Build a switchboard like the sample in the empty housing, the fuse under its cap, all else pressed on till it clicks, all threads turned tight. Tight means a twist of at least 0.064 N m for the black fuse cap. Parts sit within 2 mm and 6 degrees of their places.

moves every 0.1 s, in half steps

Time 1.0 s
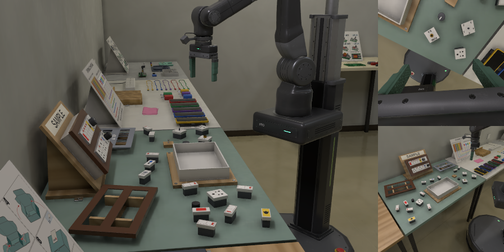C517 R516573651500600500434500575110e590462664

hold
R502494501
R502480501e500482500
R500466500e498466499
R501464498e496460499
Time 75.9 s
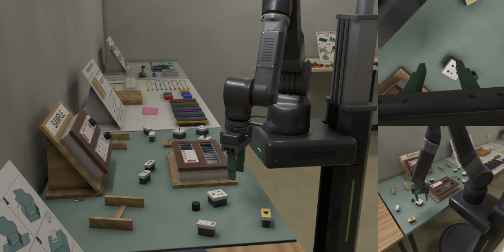C517 R536616516499600501458500409053e560471536

R564506385498448498500
R564516385498452498500
R554528400498464498500
R541538426498478500500
R523532456498490500500
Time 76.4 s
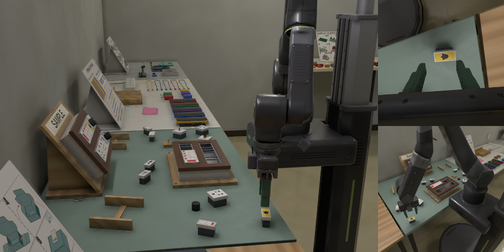C517 R549622492500600501489501401053e572479522

R510516481
hold
hold
hold
hold
R498498502
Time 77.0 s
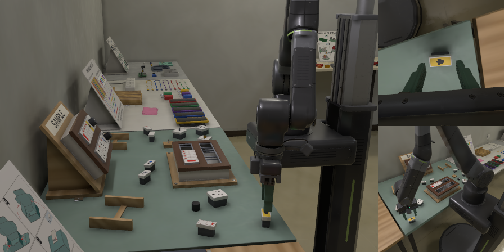C517 R550624490500600500490500400053e572480520

hold
hold
hold
R500514502
R500528504
R500532504
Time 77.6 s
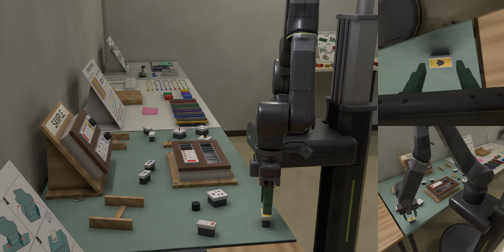C517 R550627490500600500490500400053e572482517

R500526502500502500460
R502516502500502500460
R502504502500500500460
R500498502
R500498502500500500460
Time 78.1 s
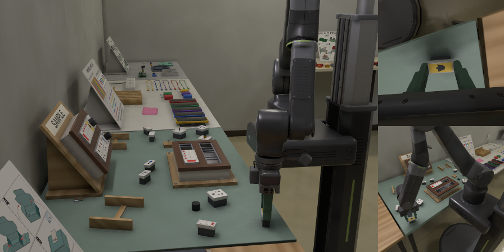C517 R550631490500600500490500401044e571485515

R500500500500500500490
R500496500500500500490
R500476502500500500490
R500450504
R494422513500504500500
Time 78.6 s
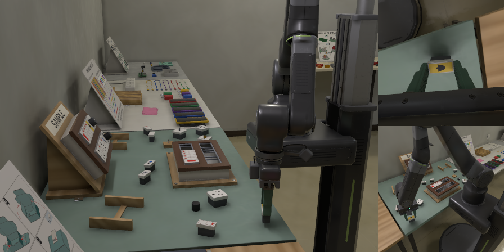C517 R550626490500600500490500401044e572481518

R484410530500512500500
R466434566500528500500
R450470599500540500500
R440492614500546500500
R440498616500548500500
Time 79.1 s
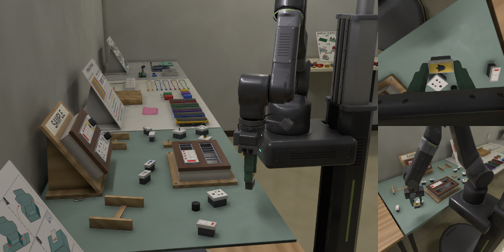C517 R542612506500600500467500405044e567469537

R440500618502548500500
R439500618502548500500
R439500618502548502500
R439500618502548502500
R439500618500548500500
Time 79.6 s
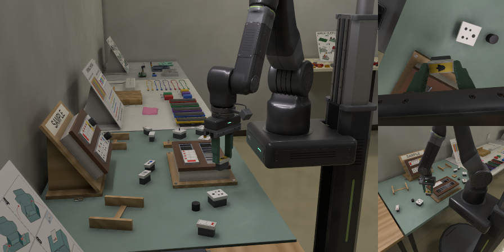C517 R524612539500600500427500432044e553466550

R439500618500548500500
R439500618502548502500
R439500618502548502500
R439502618502546500500
R442504614502544500500
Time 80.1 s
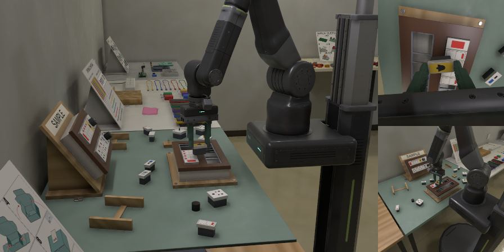C517 R508612570500600499405500470044e538466568

R450506595502536500500
R463508570502524500500
R479506538
R494504513
R500500502502500502500
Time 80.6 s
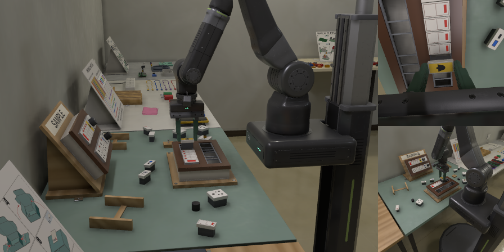C517 R500614586500600500401500488044e531468577

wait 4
R502500498
hold
hold
R502498500
hold
hold
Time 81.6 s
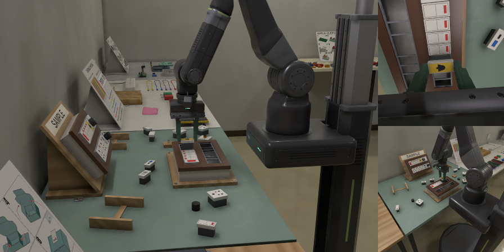C517 R500614585500600500401500488044e531468577

R502508500
R502518500
R502524500
R502522500
R502512500
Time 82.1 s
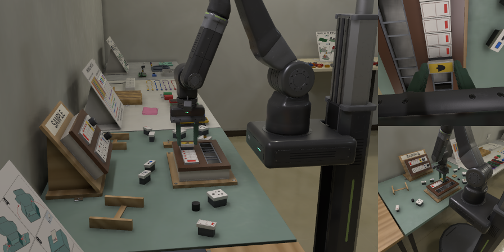C517 R500617585500600500401500488044e527471576

hold
hold
R502500500
R502492500
R502490500
hold
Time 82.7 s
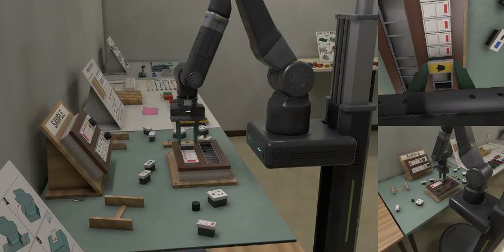C517 R500616585500600500401500488044e529470576

hold
hold
hold
R502502500
R502510500
R502516500
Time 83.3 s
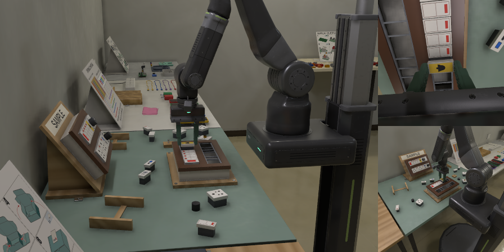C517 R500617586500600500401500488044e528470576

R500512502
hold
hold
hold
R502510500500500500500
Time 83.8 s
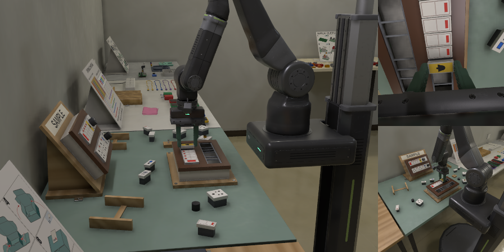C517 R500619586500600500401500488044e526472576

R502520500
R502526500
R502524500
R502522500
hold
R502506500
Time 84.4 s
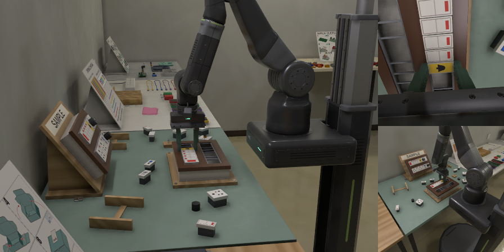C517 R500622586500600500401500488044e522475574

R502498500
R502496500
hold
hold
R502496500500500500510
R502496500500500500509
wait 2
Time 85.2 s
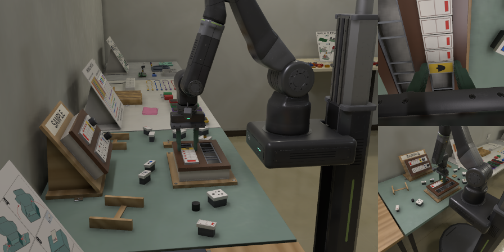C517 R500622586500600500401500488044e522474574

hold
hold
R502492500
R500480500
R492474519500516500500
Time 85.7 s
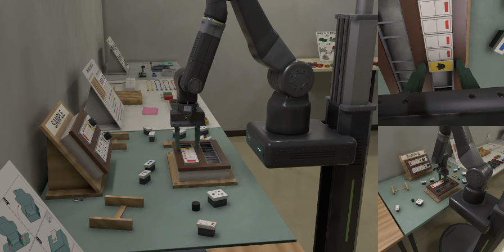C517 R500620586500600500401500488053e524473575

R473476555500542500500
R457482586500562500500
R449492603500574500500
R447498608500580500500
R447500608500582500500
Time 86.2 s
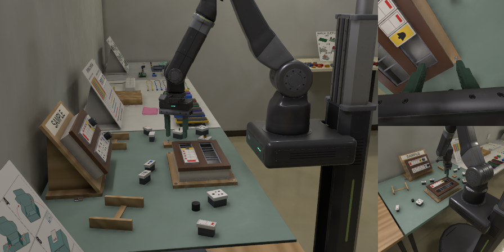C517 R489616607500600499410500543053e522473591

R447500608502582500500
R447500608502580500500
R447500608502580500500
R447500606502580500500
R447506604502576500500
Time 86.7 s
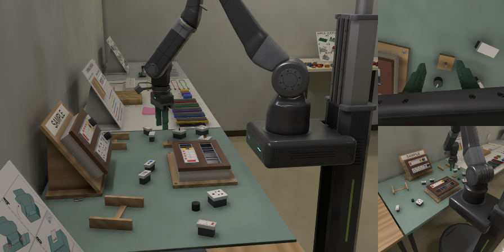C517 R474617636500600499463501593053e516480609

R447518602502568500500
R457528589502550500500
R470534565500528502500
R484528536500512502500
hold
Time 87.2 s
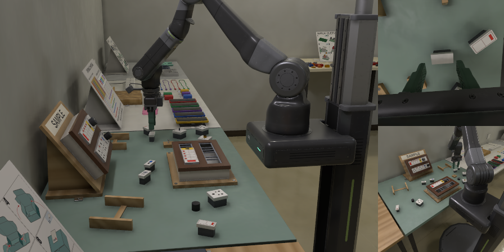C517 R464624657500600499502501600053e508491622

R500500500502500500500
hold
hold
R500514498
R500528498
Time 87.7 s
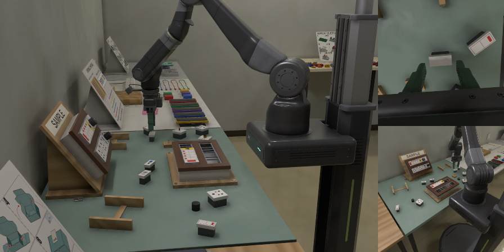C517 R464625657500600500502500600053e507492622

R500532498
R500524498500500500460
R502514498500500500460
R502504498500500502460
hold
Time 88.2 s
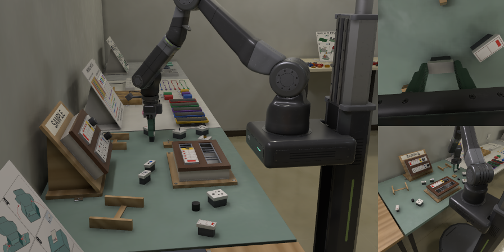C517 R463631657500600500502500600046e505496623

R502498498502500500490
R500498500502500500490
R500494498500500500490
R502474498
R504450497
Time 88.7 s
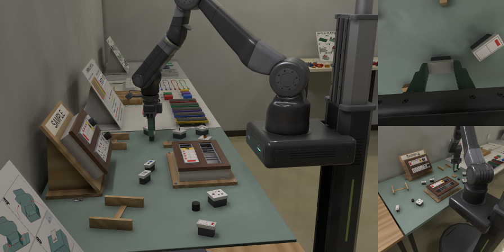C517 R463629657500600500502500600044e506495623

R509422489500508500500
R517410474500520500500
R539432440500546500500
R559468408500570500500
R568490391500582500500
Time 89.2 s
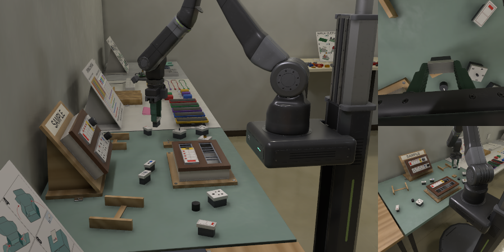C517 R471612645500600500534500594044e517480613

R569496392500584500500
R571498392498584500500
R571498392498584500500
R569500392498584500500
R567502395498580500500
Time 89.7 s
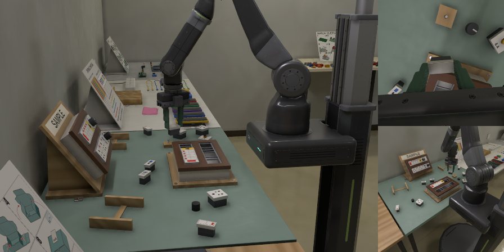C517 R489612616500600500590500544044e526471596

R557506414498562500500
R542508439500540500500
R522506466500520500500
R507502489498508500500
hold
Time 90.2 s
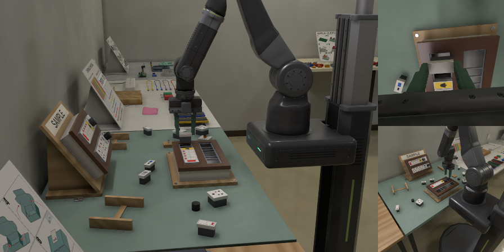C517 R498614602500600500599500511044e529469588

hold
R502508500
R502518500
R500522500
R500520500
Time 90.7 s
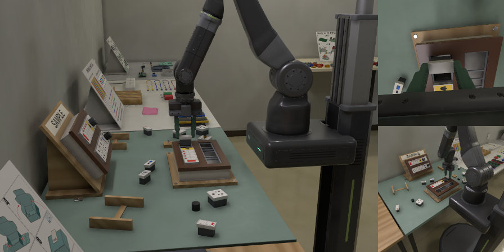C517 R498617602500600500599500511044e525471588

R502512500
R502504500
hold
hold
R502510500
R502522500
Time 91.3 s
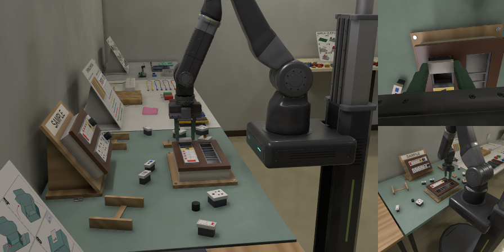C517 R498619602500600500599500511044e523472588

R502528500
R500526500
R502522500
R502512500
R502504500
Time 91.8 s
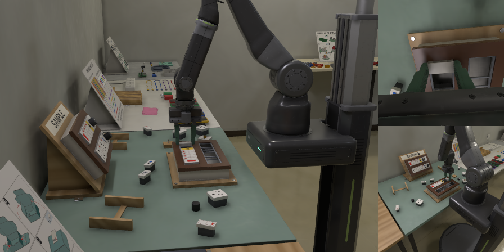C517 R498622602500600500599500511044e519475587

R502498500
R502496500
hold
hold
R502496500500500500510
R502496500500500500509
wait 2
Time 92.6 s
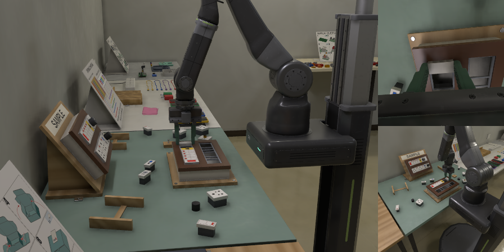C517 R498622602500600500599500511044e520475588

hold
hold
R500492498
R500480498
R509474477500496500500
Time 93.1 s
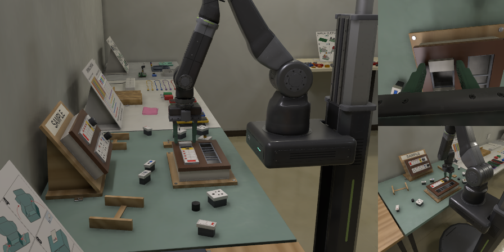C517 R498621602500600500599500511053e522473587

R520474434500492500500
R531482397502488500500
R535490379502486500500
R535498373500486500500
R535500373498486500500
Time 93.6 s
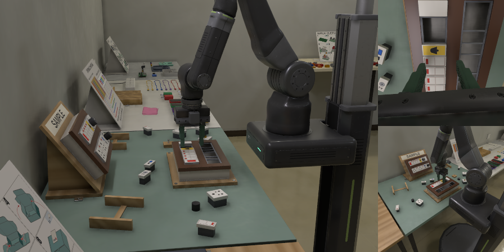C517 R505616577500600501598500522053e532469569

R537500374498486500500
R538500372498486500500
R536500371498486500500
R536500371498486500500
R535506373498486500500
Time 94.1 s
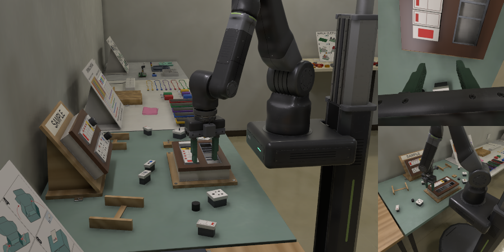C517 R514616543499600501594500534053e544470549

R535516375498488498500
R529528391498490498500
R522536420
R514532453498498500500
R506516481
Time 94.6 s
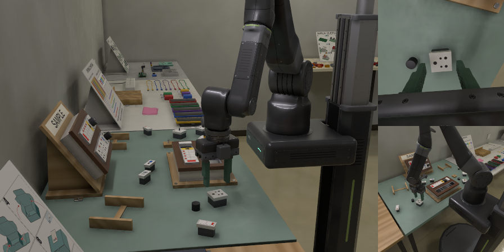C517 R521623518500600501591500541053e549478532

hold
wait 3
R500500502
hold
hold
hold
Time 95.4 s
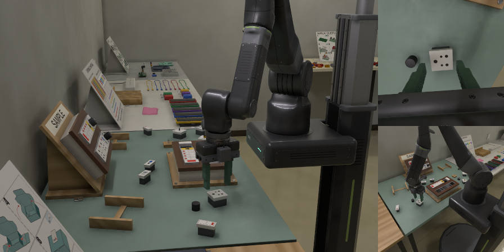C517 R521624517500600500591500541053e549478531

R502512504
R502526504
R502532502
R502528500498502500460
R502516502498502500460
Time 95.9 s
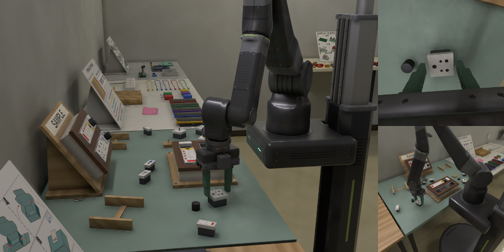C517 R521630517500600500591500541053e546483527

R500504504500500500460
R500498502
hold
R502498502500500500490
R502494502500500500490
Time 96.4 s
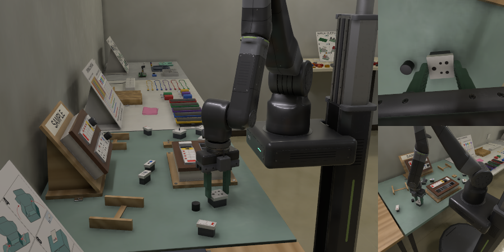C517 R521631518500600500591500541044e546483527

R502476502500500500490
R502452502
R501426510500502500500
R501414524500506500500
R501434561500512500500
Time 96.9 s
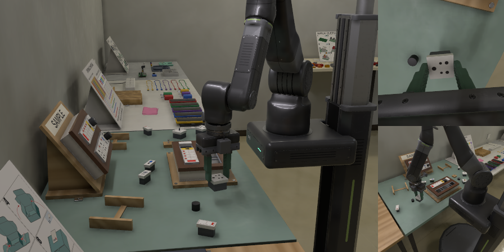C517 R521617520500600500592500539044e552472538

R499464595500518500500
R499488613500522500500
R500496619500524500500
R500500619502524500500
R500502613502522500500
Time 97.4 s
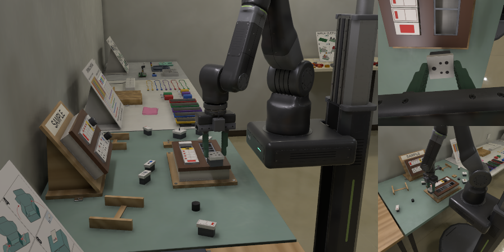C517 R521612548500600499598500520044e549465554

R501506591502516500500
R500508564500510502500
R500506534
R501502512
R502500502502500500500
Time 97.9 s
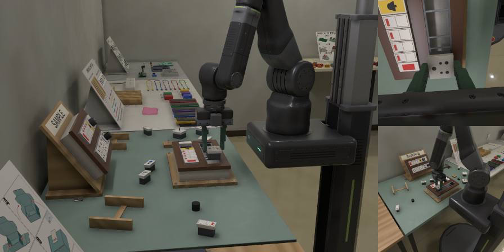C517 R521613563500600499599500512044e545465560

hold
hold
R500510502
R500518502
R500522502
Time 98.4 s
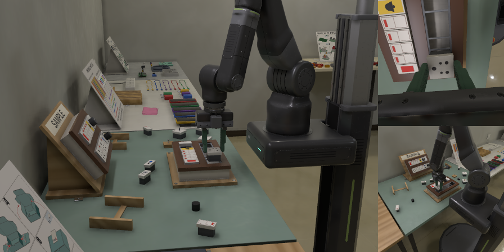C517 R521616563500600500599500512044e542467558

R500520500
R502514500
hold
hold
hold
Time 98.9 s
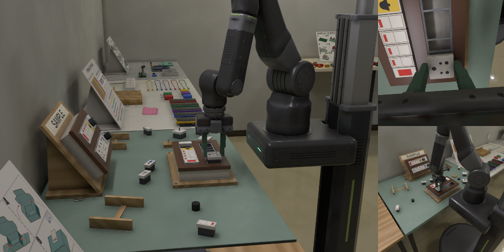C517 R521619563500600500599500512044e539469556

R500510502
R500520502
R500524500
R500522500
R500514502
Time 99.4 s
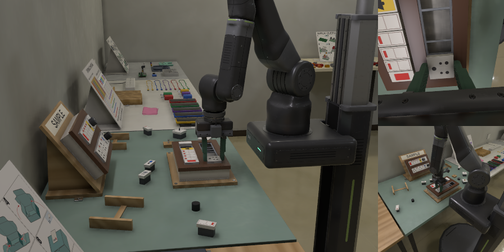C517 R521622563500600500599500512044e535473553

hold
R500504502
R500496502
R500494502
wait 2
R500494502500500500510
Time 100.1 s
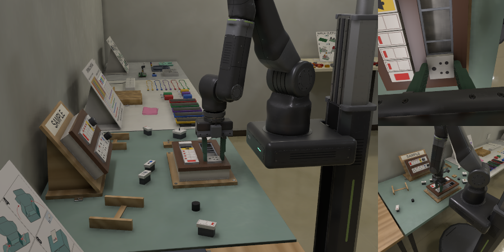C517 R521622563500600500599500512044e535473553

R500494502500500500509
hold
hold
hold
hold
R502492500
